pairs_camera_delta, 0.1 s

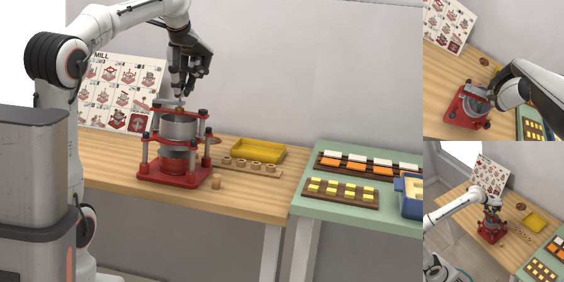R -88 -147 1561, -8 95 31, 41 -25 88, 9, tips 22 51 176, 34 85 178, 9 79 177, -14 61 80, -31 60 72. Base. Camera 596, 8 -95 -30

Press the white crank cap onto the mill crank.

position x=+1 y=+5 z=+0 rotation rx=+0.3 ry=+0.1 rz=-0.1 grip=-9 thumb thumb_x=+3 thumb_y=+30 thumb_z=-12 index index_x=-3 index_y=-18 index_z=-7 middle middle_x=-1 middle_y=-12 middle_z=-6 ring ring_x=-1 ring_y=+0 ring_z=+0 little little_x=+1 little_y=-1 little_z=+1
